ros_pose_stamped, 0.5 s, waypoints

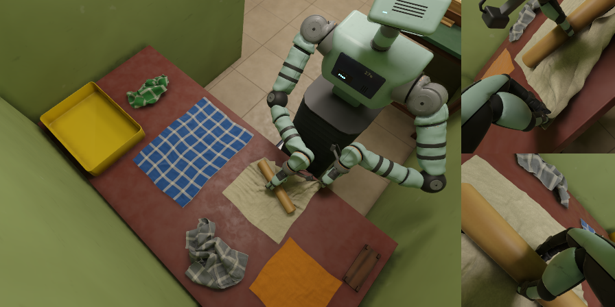R 522 26 28, 0 0 -100, 95 -31 0, 38, tips 13 13 104, 18 63 105, 3 64 105. L 380 168 47, 0 0 -100, -100 0 0, 0, tips 12 -37 104, 18 -40 105, 3 -36 105. Base. Camera 927 111 1178, -30 -27 -91, -68 73 1
right_pose: {position: {x: 0.5225, y: 0.0257, z: 0.0278}, orientation: {x: 0.809, y: 0.588, z: 0.001, w: 0.001}}
right_gripper: {position: 0.0375}
right_thumb: {thumb_x: 0.0130, thumb_y: 0.0132, thumb_z: 0.1045}
right_index: {index_x: 0.0176, index_y: 0.0632, index_z: 0.1053}
right_middle: {middle_x: 0.0034, middle_y: 0.0635, middle_z: 0.1051}
left_pose: {position: {x: 0.3801, y: 0.1680, z: 0.0473}, orientation: {x: -0.706, y: 0.709, z: -0.002, w: 0.000}}
left_gripper: {position: 0.0000}
left_thumb: {thumb_x: 0.0116, thumb_y: -0.0374, thumb_z: 0.1037}
left_index: {index_x: 0.0179, index_y: -0.0400, index_z: 0.1048}
left_middle: {middle_x: 0.0032, middle_y: -0.0365, middle_z: 0.1046}
base: {forward: 0.0000, left: 0.0000, turn_left: 0.000}

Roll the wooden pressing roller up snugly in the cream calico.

right_pose: {position: {x: 0.5219, y: 0.0255, z: 0.0351}, orientation: {x: 0.809, y: 0.588, z: 0.001, w: 0.001}}
right_gripper: {position: 0.0225}
right_thumb: {thumb_x: 0.0161, thumb_y: 0.0509, thumb_z: 0.0906}
right_index: {index_x: 0.0169, index_y: 0.0372, index_z: 0.0964}
right_middle: {middle_x: 0.0034, middle_y: 0.0476, middle_z: 0.1002}
left_pose: {position: {x: 0.3794, y: 0.1678, z: 0.0477}, orientation: {x: -0.706, y: 0.708, z: -0.002, w: 0.000}}
left_thumb: {thumb_x: 0.0180, thumb_y: -0.0709, thumb_z: 0.0825}
left_index: {index_x: 0.0144, index_y: -0.0166, index_z: 0.0904}
left_middle: {middle_x: 0.0054, middle_y: -0.0255, middle_z: 0.0973}
base: {forward: 0.0001, left: 0.0000, turn_left: 0.000}
